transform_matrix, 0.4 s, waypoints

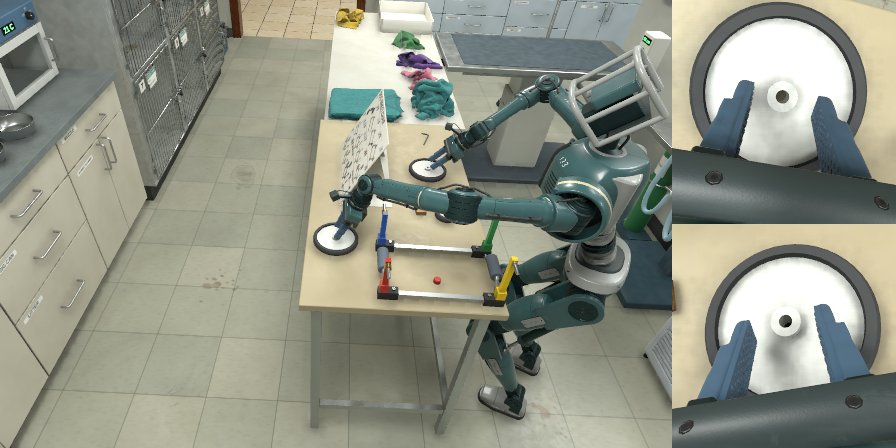R 565 -141 869, 61 35 -71, 50 -87 -1, 45. L 663 413 871, 37 21 -91, 50 -86 0, 45. Base. Camera 103 1395 1882, 38 -65 -66, -85 -53 4
right matrix: 0.618 0.496 0.610 0.565 0.348 -0.869 0.353 -0.141 0.705 -0.006 -0.709 0.869; gripper: 0.045
left matrix: 0.782 0.504 0.366 0.663 0.456 -0.864 0.214 0.413 0.424 -0.001 -0.906 0.871; gripper: 0.045
base: 0.000 0.000 0.000

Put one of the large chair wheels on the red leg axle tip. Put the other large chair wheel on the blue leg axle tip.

right matrix: 0.613 0.496 0.615 0.578 0.350 -0.868 0.352 -0.132 0.709 -0.001 -0.706 0.853
left matrix: 0.782 0.504 0.368 0.671 0.455 -0.864 0.215 0.418 0.426 0.000 -0.905 0.851
base: 0.000 0.000 0.001
